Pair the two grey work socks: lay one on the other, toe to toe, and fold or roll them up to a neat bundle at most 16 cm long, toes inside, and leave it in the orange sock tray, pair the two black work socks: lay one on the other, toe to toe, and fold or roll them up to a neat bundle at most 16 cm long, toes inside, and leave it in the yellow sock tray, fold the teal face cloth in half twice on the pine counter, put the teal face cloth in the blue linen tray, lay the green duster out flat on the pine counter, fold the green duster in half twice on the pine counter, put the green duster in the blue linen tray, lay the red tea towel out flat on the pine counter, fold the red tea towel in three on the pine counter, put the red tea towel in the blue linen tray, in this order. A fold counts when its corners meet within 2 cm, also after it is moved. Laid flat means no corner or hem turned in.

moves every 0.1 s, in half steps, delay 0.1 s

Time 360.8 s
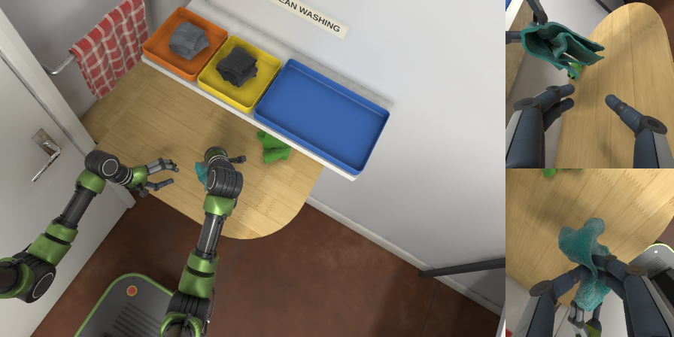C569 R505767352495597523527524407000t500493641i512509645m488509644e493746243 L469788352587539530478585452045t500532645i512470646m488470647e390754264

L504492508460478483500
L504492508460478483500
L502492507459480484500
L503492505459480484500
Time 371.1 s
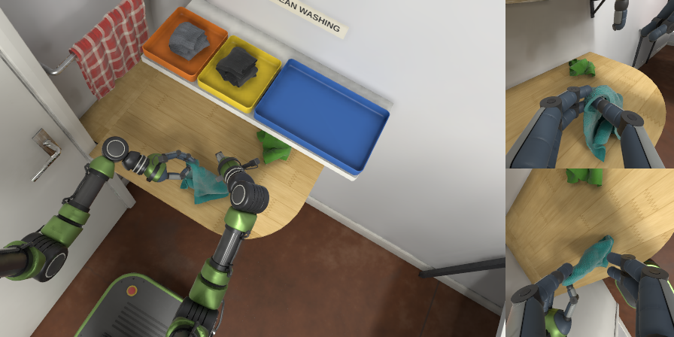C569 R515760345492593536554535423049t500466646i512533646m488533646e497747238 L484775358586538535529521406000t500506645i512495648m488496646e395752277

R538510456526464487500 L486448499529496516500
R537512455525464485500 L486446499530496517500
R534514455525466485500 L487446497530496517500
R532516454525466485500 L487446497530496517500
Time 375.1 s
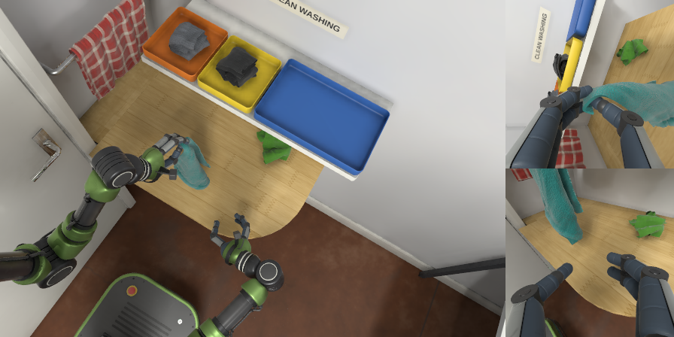C569 R518784312476547585596500527049t500466646i512533646m488533646e486754208 L481732355557534575502590457000t500505645i512495647m488496646e402752274

hold
hold
hold
hold
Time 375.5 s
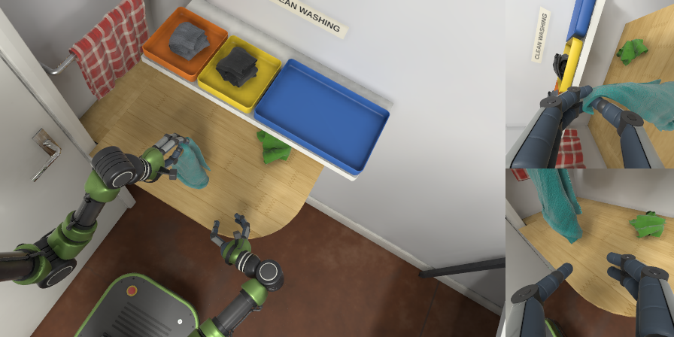C569 R518784312476547585596500527049t500466646i512533646m488533646e486754208 L481732355557534575502590457000t500505645i512495647m488496646e402752274

hold
hold
hold
hold
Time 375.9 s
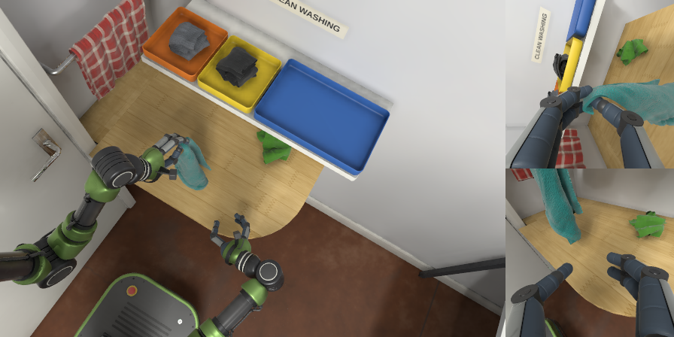C569 R518785312476547585596500527049t500466646i512533646m488533646e486754208 L481732355557534575502590457000t500505645i512495647m488496646e402752274

hold
hold
hold
hold
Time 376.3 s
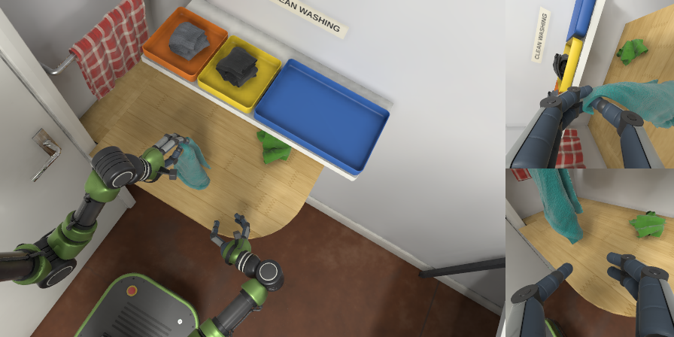C569 R518785312476547585596500527049t500466646i512533646m488533646e486754208 L481732355557534575502590457000t500505645i512495647m488496646e402752274

hold
hold
hold
hold
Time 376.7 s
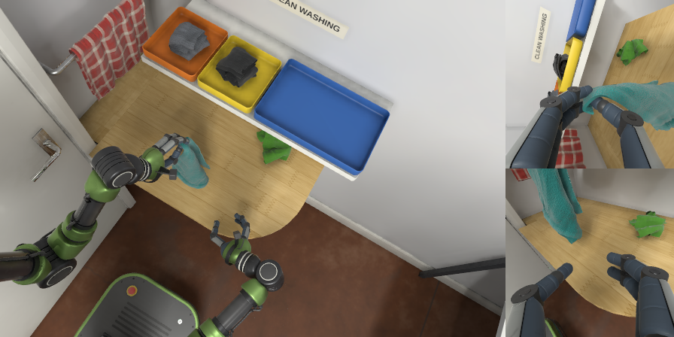C569 R518785312476547585596500527049t500466646i512533646m488533646e486754208 L481732355557534575502590457000t500505645i512495647m488496646e402752274

hold
hold
hold
hold
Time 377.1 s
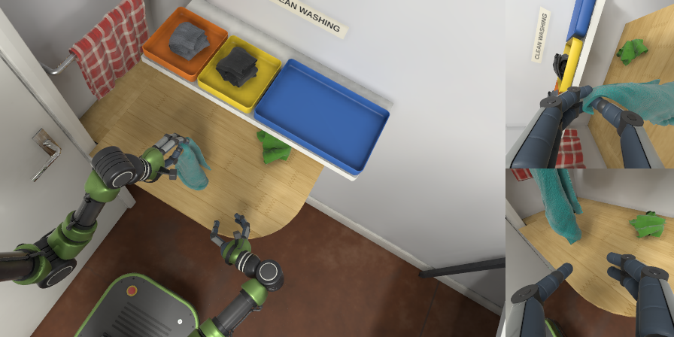C569 R518785312476547585596500527049t500466646i512533646m488533646e486754208 L481732355557534575502590457000t500505645i512495647m488496646e402752274

hold
hold
hold
hold
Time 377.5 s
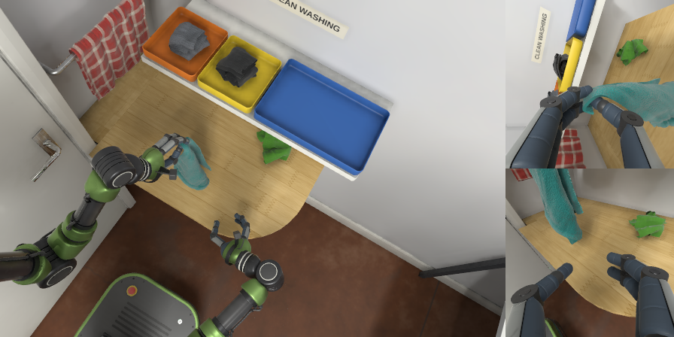C569 R518785312476547585596500527049t500466646i512533646m488533646e486754208 L481732355557534575502590457000t500505645i512495647m488496646e402752274

hold
hold
hold
hold
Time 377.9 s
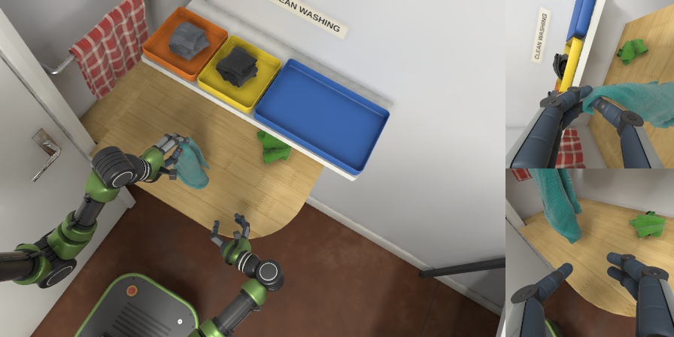C569 R518785312476547585596500527049t500466646i512533646m488533646e486754208 L481732355557534575502590457000t500505645i512495647m488496646e402752274

hold
hold
hold
hold
hold
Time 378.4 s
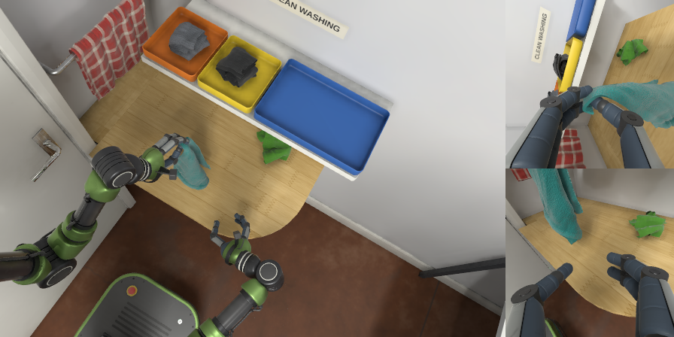C569 R518785312476547585596500527049t500466646i512533646m488533646e486754208 L481732355557534575502590457000t500505645i512495647m488496646e402752274

hold
hold
hold
hold
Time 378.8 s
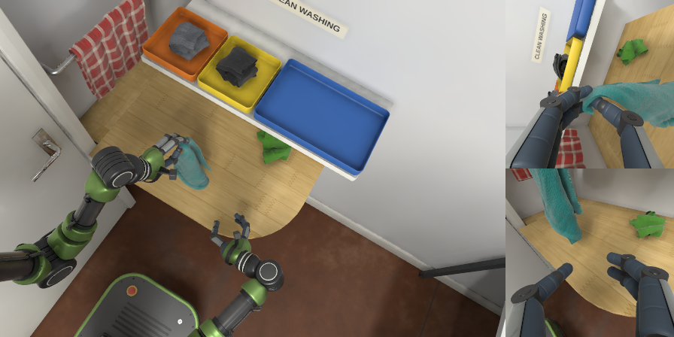C569 R518785312476547585596500527049t500466646i512533646m488533646e486754208 L481732355557534575502590457000t500505645i512495647m488496646e402752274

hold
hold
hold
hold
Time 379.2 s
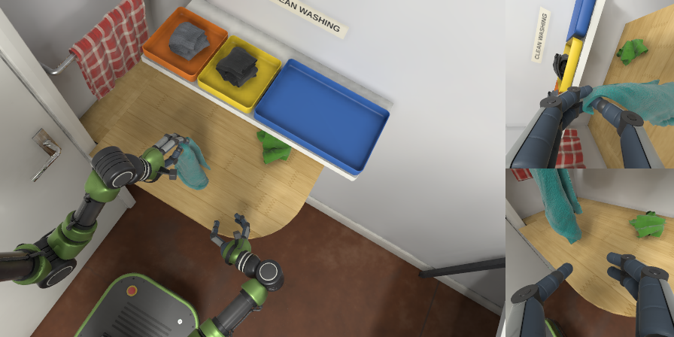C569 R518785312476547585596500527049t500466646i512533646m488533646e486754208 L481732355557534575502590457000t500505645i512495647m488496646e402752274

hold
hold
hold
hold
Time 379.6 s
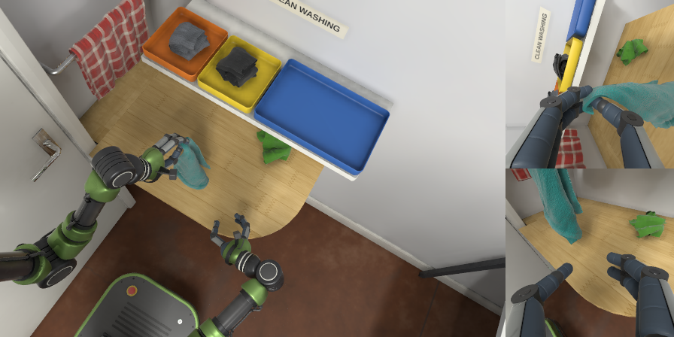C569 R518784312476547585596500527049t500466646i512533646m488533646e486754208 L481732355557534575502590457000t500505645i512495647m488496646e402752274

hold
hold
hold
hold
hold
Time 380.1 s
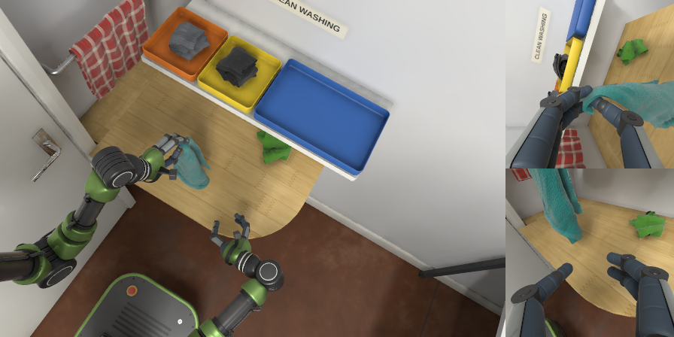C569 R518785312476547585596500527049t500466646i512533646m488533646e486754208 L481732355557534575502590457000t500505645i512495647m488496646e402752274

hold
hold
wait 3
R497498500t500505500i500495500m500495500 L498498499500502500500
R495498503 L498498499501506498500
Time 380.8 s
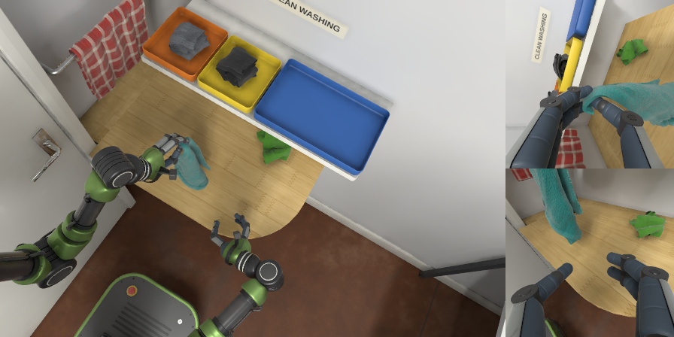C569 R518785312476547585596500527049t500466646i512533646m488533646e486754208 L481732355557534575502590457000t500505645i512495647m488496646e402752274

R489496507502500501500t500505500i500495500m500495500 L497498497501512498500
R487494510503498500500t500501500i500499500m500499500 L496500499503516497500
R484492513504498501500t500507498i500495499m500495499 L496500499503520497500
R482492516504498501500t500502500i500497500m500497500 L494500501504524495500
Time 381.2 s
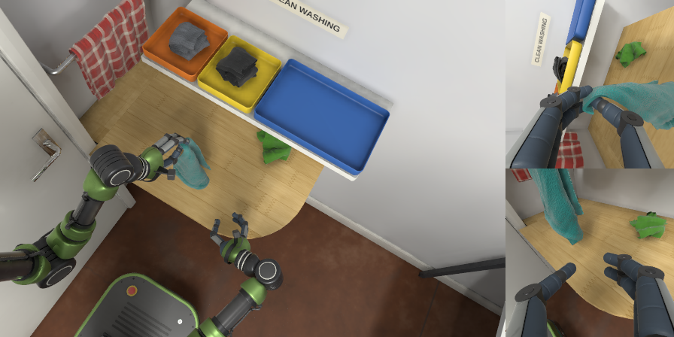C569 R517784313476546585596500527040t500471646i512528646m488528646e486754208 L481732355561533572500591458000t500505645i512495647m488496646e401752274

R480492518504498501500t500506498i500495499m500495499 L497498500502526494500
R480492518504496501500t500499501i500500501m500500501 L496498502502526494500
R480490518504496501500 L497498500502526494500
R480490518506496502500 L496500499504528495500
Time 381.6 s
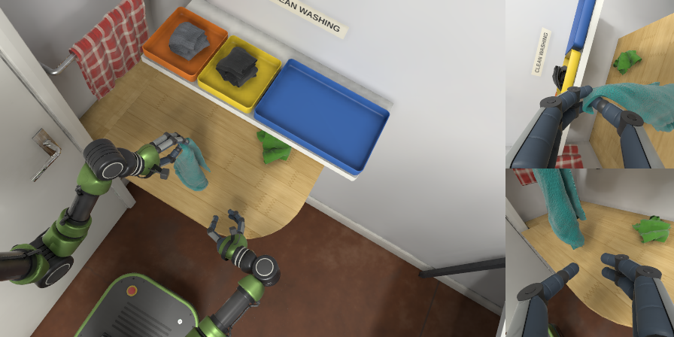C569 R514783316474544586596500528031t500476644i512524646m488524646e487754209 L481732355571531564497591459000t500505645i512495647m488496646e399752274

R478490518 L496500499504528495500
R478490518504498501500 L494498501504528495500
R479490519504498501500 L496498502502526494500
R480490518504496501500 L496498502502526494500
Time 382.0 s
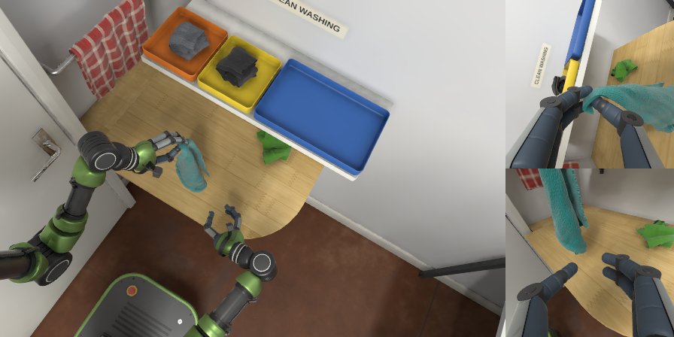C569 R510782319472542587595500530035t500474646i512526647m488526647e487754210 L481732355581528552493592461000t500505645i512495647m488496646e398752276

R480490518506496502500 L497500500502526494500
R480490518 L497498500505528494500
R480492518504498501500 L497500500504528495500
R480492518504498501500 L497498500504528495500
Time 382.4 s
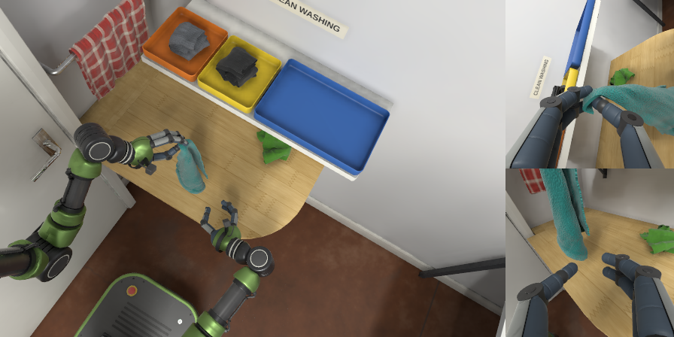C569 R507780322471539587595500532035t500474646i512526647m488526647e488754211 L481732355588524540491593464000t500505645i512495647m488496646e398752278

R480492518504498501500 L497500500504526495500
R479490516506496502500 L497498500502526494500
R478490518 L499498502502526494500
R480490518504496501500 L499498502502528494500
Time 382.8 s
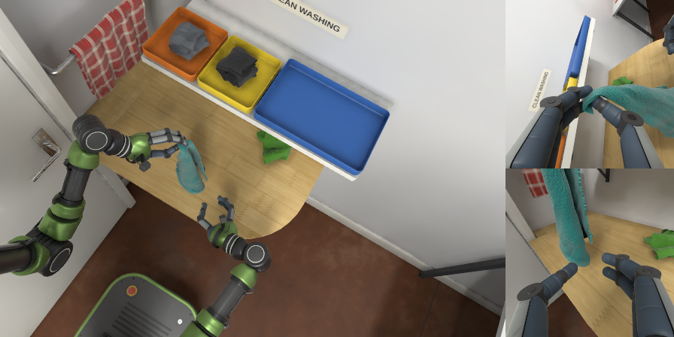C569 R504779325469537588594500533035t500474646i512526647m488526647e488754212 L481732355594521527488594467000t500505645i512495647m488496646e398751282

R482492516504498501500 L497500500504526495500
R483492515504498501500 L497498500504522495500
R486494511 L498498499503518497500
R489494507 L498498499503514497500
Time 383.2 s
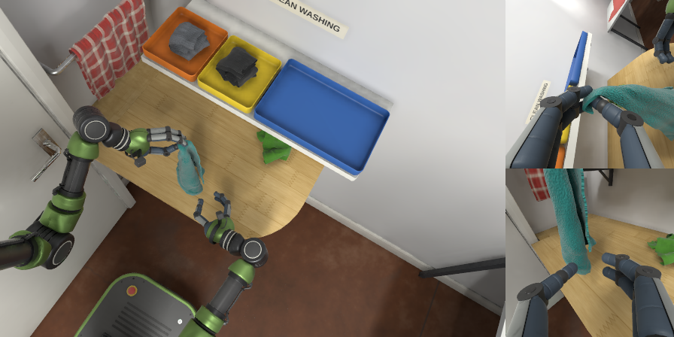C569 R502778328468535588594500535035t500474646i512526647m488526647e489754213 L481732356597518514487594470000t500505645i512495647m488496646e399750285

R493496505502498501500
hold
hold
hold
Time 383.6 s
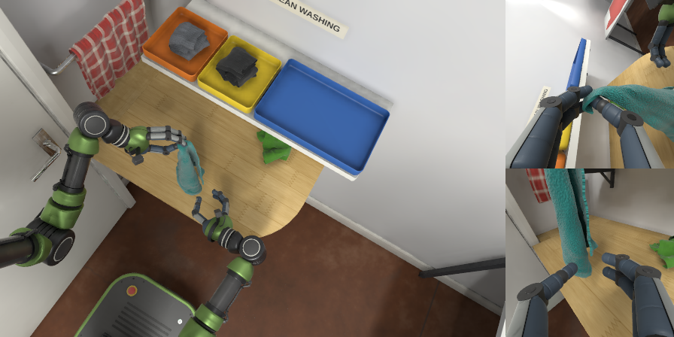C569 R501777329467534588594500535035t500474646i512526647m488526647e489754213 L481732356598517510486595471000t500505645i512495647m488496646e399749286

hold
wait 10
R502498501t500502500i500497500m500497500
R502500507t500504499i500496499m500496499
R503500513t500502500i500498500m500498500
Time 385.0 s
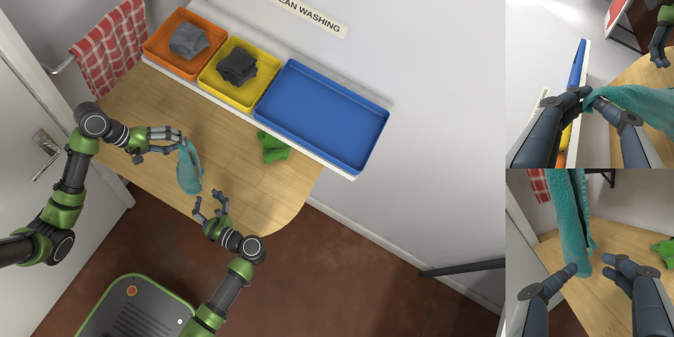C569 R501777329467534588594500535031t500475645i512524647m488524647e489753214 L481732356598517510486595471000t500505645i512495647m488496646e399749286

R502500520m500499500
R504500527
R503500531
R502504532
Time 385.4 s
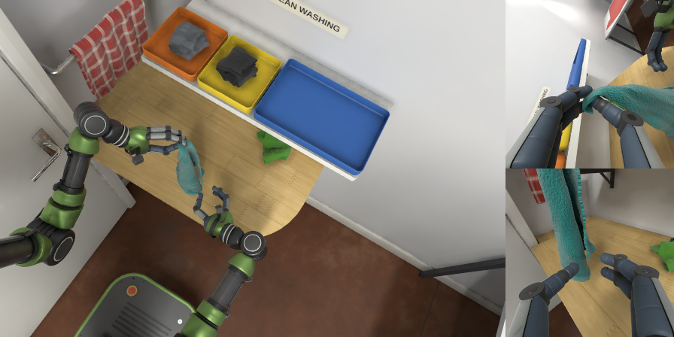C569 R501778333467534588594500535030t500476646i512523647m488523647e490753216 L481732356598517510486595471000t500505645i512495647m488496646e399749286

R498504532
R495504532
R493506531
R490508531
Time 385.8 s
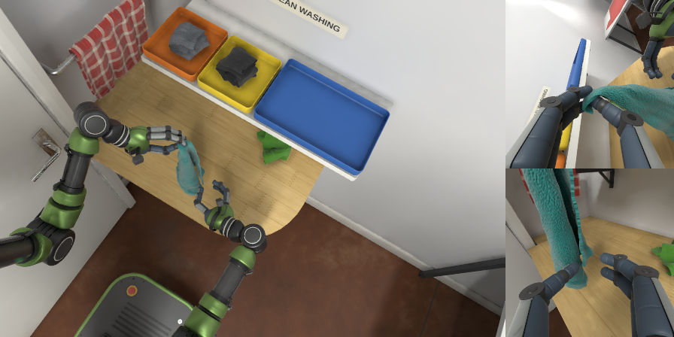C569 R501779338467534588593500535030t500476646i512523647m488523647e492752220 L481732356598517510486595471000t500505645i512495647m488496646e399749286

R488508531
R484508529
R484506526
R488508518
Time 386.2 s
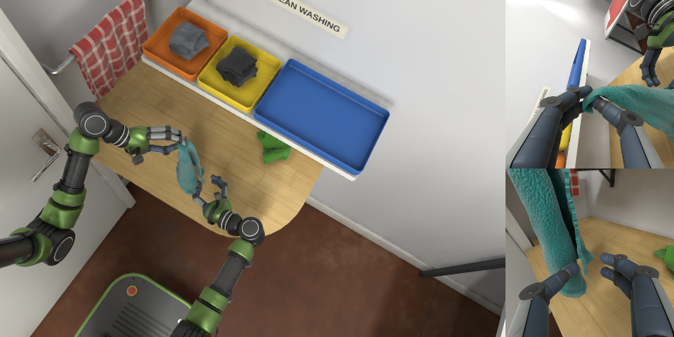C569 R499780344467534588594500535030t500476646i512523647m488523647e494752225 L481732356598517510486595471000t500505645i512495647m488496646e399749286

R489506514i500499500
R489504507t500505499i500496499m500496499
R492500501t500504500i500496500m500496500
R493498497t500506499i500495499m500495499
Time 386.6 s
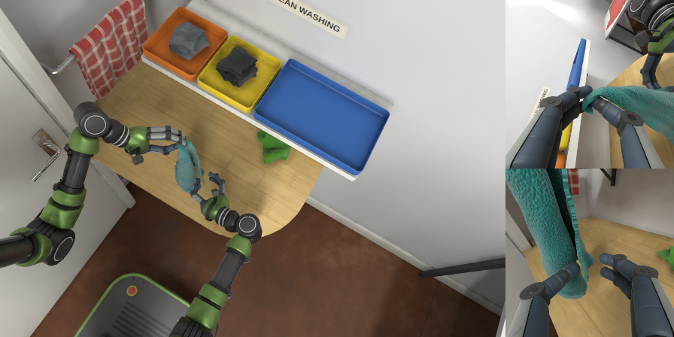C569 R497781345467534588594500535024t500479645i512521647m488521646e494751226 L481732356598517510486595471000t500505645i512495647m488496646e399749286

R494498495t500513495i500489497m500489497
R493498497t500501500i500498500m500499500
R493498497t500506498i500495499m500495499
R491498495t500497503i500500502m500500502
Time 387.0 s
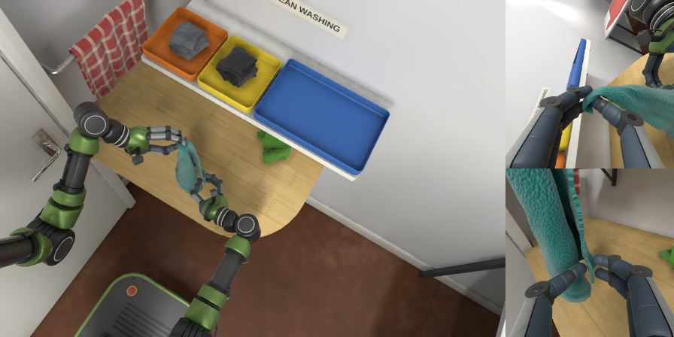C569 R496781345467534588594500535012t500485644i512515646m488515645e493751225 L481732356598517510486595471000t500505645i512495647m488496646e399749286

R491498495t500500502i500497501m500498501
R491500495t500500502i500497501m500497501
R494500495t500504500i500495500m500496500
R494500495t500505500i500495500m500495500
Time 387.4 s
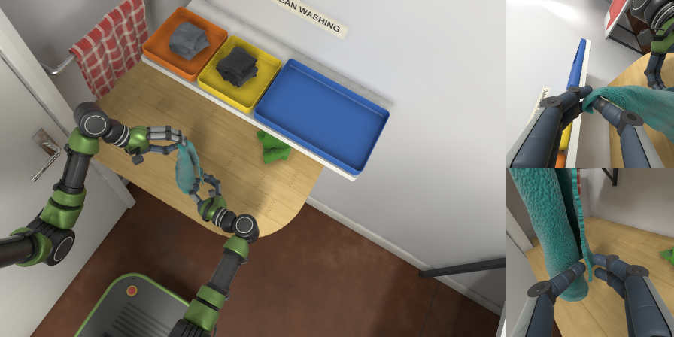C569 R495781345467534588594500535009t500486645i512512647m488513647e493752225 L481732356598517510486595471000t500505645i512495647m488496646e399749286

Rt500505500i500495500m500495500
R497498497t500504500i500495500m500495500
Rt500505500i500495500m500495500
Rt500506500i500494500m500494500
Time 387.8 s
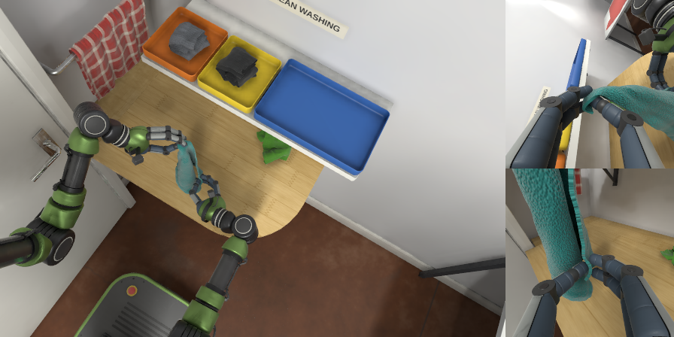C569 R495781344467534588594500535001t500490646i512508647m488508647e493752224 L481732356598517510486595471000t500505645i512495647m488496646e399749286

Rt500502499i500493499m500494499
Rm500492499
Rt500515493i500488494m500488495
Rt500527485i500480489m500481489
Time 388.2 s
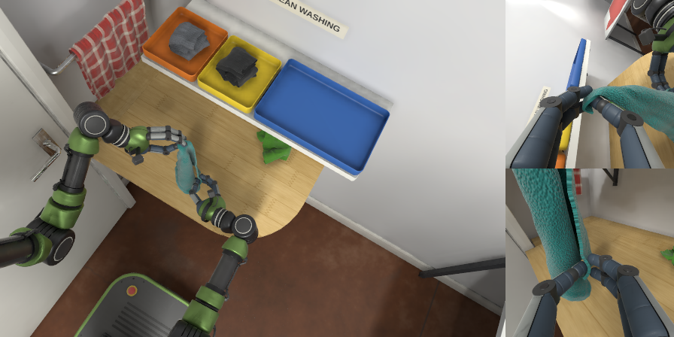C569 R495781344467534588594500535000t500488647i512505648m488506648e493752224 L481732356598517510486595471000t500505645i512495647m488496646e399749286

Rt500536478i500474484m500475484
hold
hold
hold
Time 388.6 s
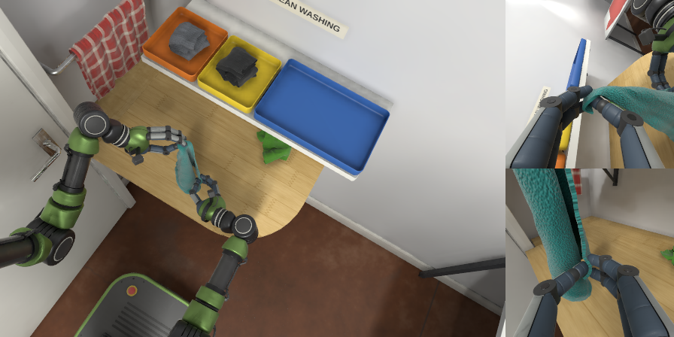C569 R495781345467534588594500535000t500490646i512505647m488505647e493752224 L481732356598517510486595471000t500505645i512495647m488496646e399749286

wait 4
R504496495501500496500 L500498497503502500500
R510492490499502492500 L499498494507504501500
R517486485499502486500 L499498494516508500500
R522480479497502482500 L499498492521510499500
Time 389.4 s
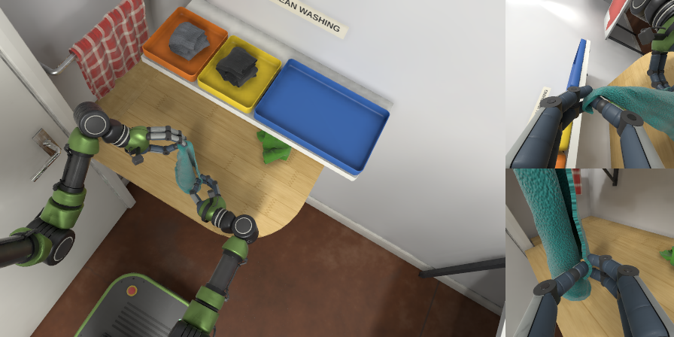C569 R496781344468535588594498535000t500490646i512505647m488505647e492752223 L481732355598517509486595473000t500505645i512495647m488496646e399749286

R529474474496502476500t500533479 L500498490527514501500
R534472471496502473500 L502496488532516502500
R536470468496502471500 L503496487534516502500
R538468469496502471500 L503498487536516501500
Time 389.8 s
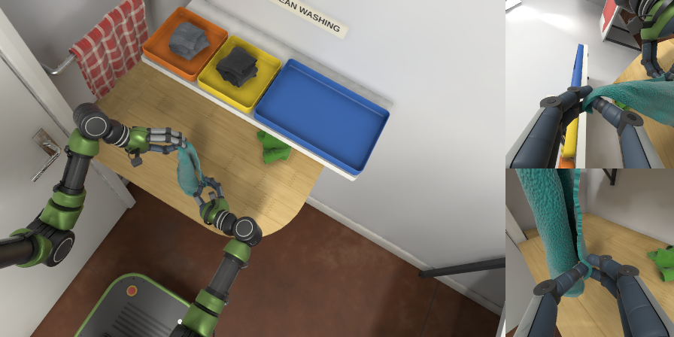C569 R500777340473540587593487534000t500491646i512505647m488505647e491753220 L481732354598517504484598488000t500505645i512496647m488496646e399750286

R536468468497504469500 L503500487536516501500
R536468468495504468500 L503500487536518501500
R535468467495504468500 L503502487536518501500
R535468469495502468500 L504504485536518501500
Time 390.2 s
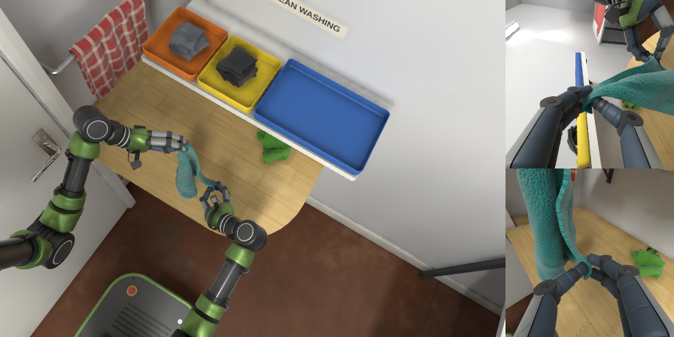C569 R506773336481545587591475533000t500491646i512505647m488505647e491753218 L482732353599517499483598506000t500505645i512496647m488496646e399750284

R534470471496502471500 L504506485536516501500
R534472471496502471500 L504506485536516501500
R534472471494504469500 L504506485536516501500
R532472470495504468500 L507506485536518501500
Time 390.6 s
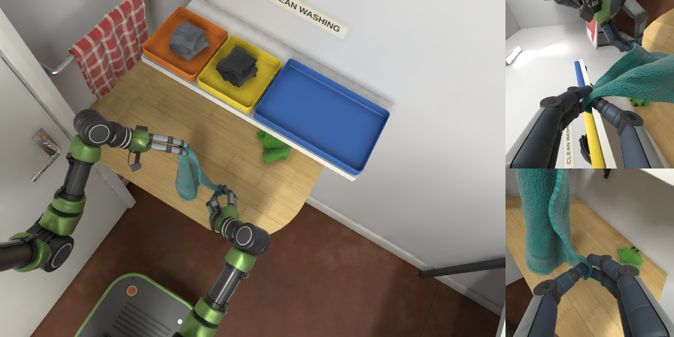C569 R512768331491550586585459533000t500491646i512505647m488505647e490753216 L483733350598518493484595528000t500504645i512496647m488496646e398751282

R532472470495504468500 L507510485536518501500
R531472471497502469500 L507512485536518501500
R533474472496502471500 L507514485536516501500
R533476472494504469500 L508514484536516501500
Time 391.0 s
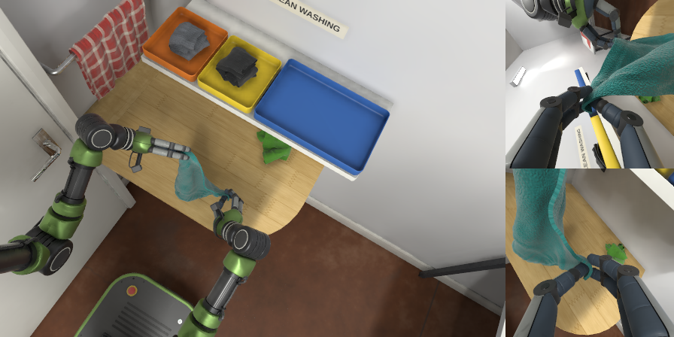C569 R518764327501553585578446533000t500491646i512505647m488505647e489753215 L484735348597521487488587547000t500504645i512496647m488496646e398751280

R531476471495504468500 L508516484536516501500
R530478470495504468500 L508516484536518501500
R528478471495502468500 L508518484536518501500
R528478471494502469500 L508520484536516501500
